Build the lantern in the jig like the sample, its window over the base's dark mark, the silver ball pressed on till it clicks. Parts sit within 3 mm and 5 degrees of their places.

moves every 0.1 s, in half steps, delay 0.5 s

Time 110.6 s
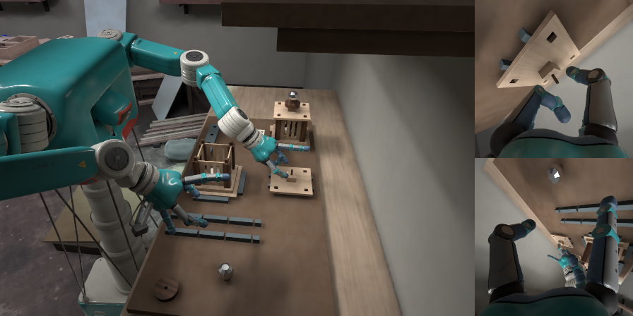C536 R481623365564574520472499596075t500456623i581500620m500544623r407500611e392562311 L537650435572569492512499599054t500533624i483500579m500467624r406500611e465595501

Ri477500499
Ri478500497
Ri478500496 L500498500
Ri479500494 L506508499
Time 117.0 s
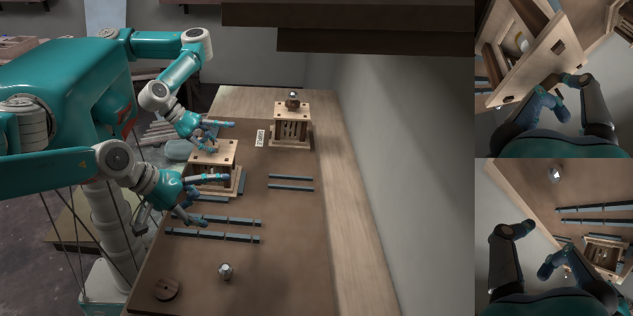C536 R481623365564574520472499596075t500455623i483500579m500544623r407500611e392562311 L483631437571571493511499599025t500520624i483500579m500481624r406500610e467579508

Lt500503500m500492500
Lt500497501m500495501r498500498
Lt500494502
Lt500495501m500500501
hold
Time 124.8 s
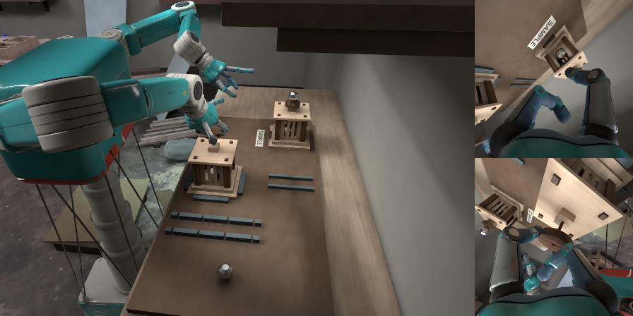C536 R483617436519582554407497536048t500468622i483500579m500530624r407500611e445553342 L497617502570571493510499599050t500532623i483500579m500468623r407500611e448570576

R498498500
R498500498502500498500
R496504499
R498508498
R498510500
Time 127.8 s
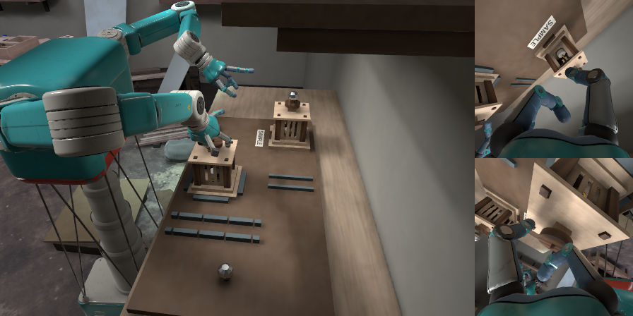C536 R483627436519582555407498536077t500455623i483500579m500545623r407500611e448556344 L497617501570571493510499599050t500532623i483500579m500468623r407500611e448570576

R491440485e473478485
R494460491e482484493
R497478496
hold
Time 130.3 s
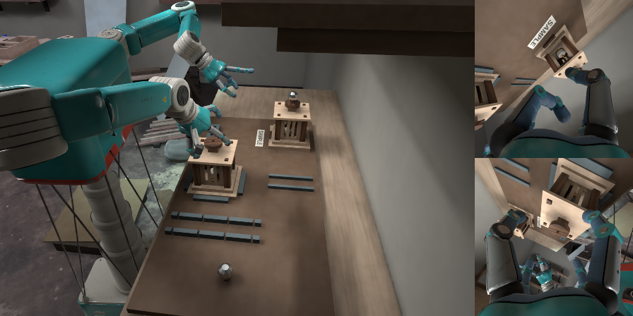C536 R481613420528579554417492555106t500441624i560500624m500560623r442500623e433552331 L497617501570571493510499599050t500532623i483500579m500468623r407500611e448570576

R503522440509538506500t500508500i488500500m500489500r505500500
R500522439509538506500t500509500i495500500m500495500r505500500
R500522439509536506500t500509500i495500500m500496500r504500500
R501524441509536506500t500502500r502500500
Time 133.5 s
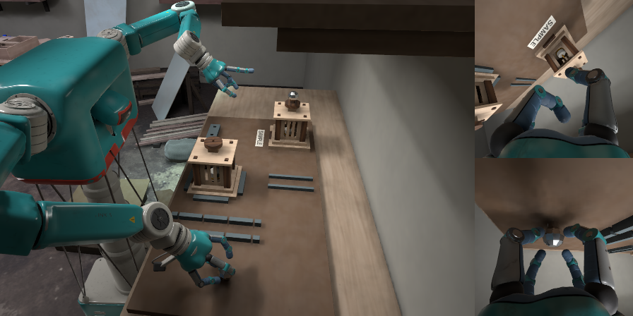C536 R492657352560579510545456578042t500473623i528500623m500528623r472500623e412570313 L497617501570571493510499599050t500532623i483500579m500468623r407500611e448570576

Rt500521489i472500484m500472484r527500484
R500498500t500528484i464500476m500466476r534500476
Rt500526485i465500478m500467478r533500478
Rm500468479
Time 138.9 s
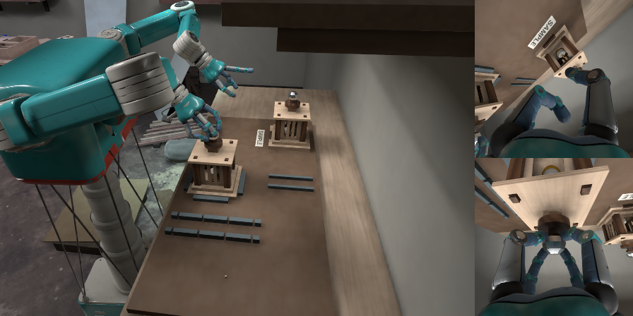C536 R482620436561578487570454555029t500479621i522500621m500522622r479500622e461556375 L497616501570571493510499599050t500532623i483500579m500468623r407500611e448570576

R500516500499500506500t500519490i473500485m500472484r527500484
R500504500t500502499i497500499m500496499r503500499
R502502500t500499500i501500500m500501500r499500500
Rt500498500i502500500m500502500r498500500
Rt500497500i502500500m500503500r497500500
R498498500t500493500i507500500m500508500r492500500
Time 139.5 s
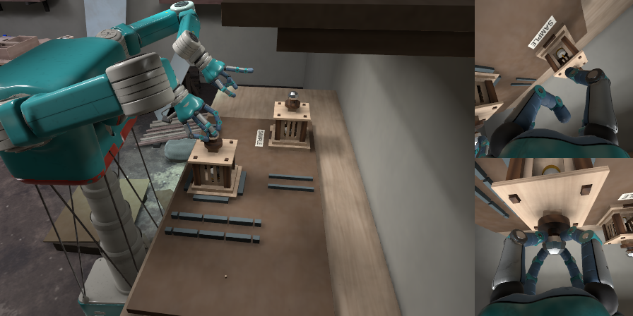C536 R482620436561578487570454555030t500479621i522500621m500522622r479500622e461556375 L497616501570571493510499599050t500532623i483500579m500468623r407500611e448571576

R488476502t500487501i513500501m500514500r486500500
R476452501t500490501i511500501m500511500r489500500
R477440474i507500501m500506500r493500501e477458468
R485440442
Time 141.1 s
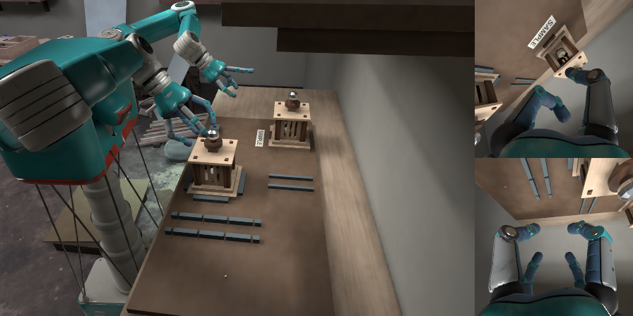C536 R479598401559580487571456555059t500464623i536500623m500537623r463500623e439548338 L497617501570571493510499599050t500532623i483500579m500468623r407500611e448570576

hold
hold
hold
hold
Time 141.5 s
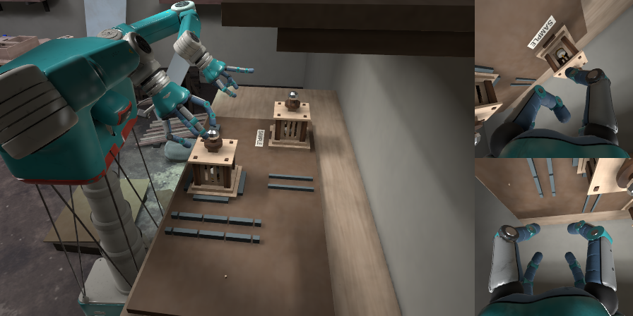C536 R480597399559580487571456555059t500464623i536500623m500537623r463500623e435548335 L497617501570571493510499599050t500532623i483500579m500468623r407500611e448570576

hold
hold
hold
hold
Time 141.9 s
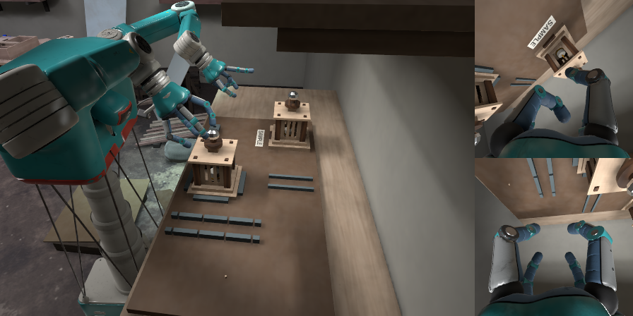C536 R480597399559580487571456555059t500464623i536500623m500537623r463500623e435548335 L497617501570571493510499599050t500532623i483500579m500468623r407500611e448570576

hold
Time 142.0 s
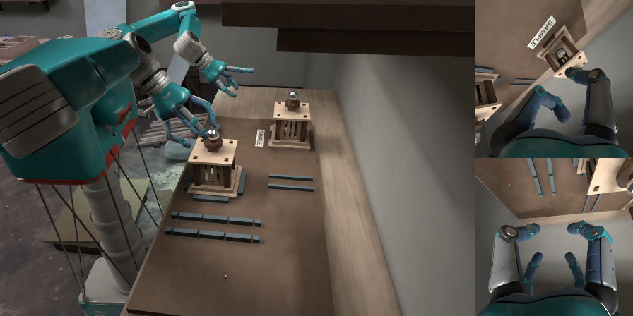C536 R480597399559580487571456555059t500464623i536500623m500537623r463500623e435548335 L497617501570571493510499599050t500532623i483500579m500468623r407500611e448570576

hold
hold
hold
hold
hold
hold
hold
hold
hold
hold
R498498500
done
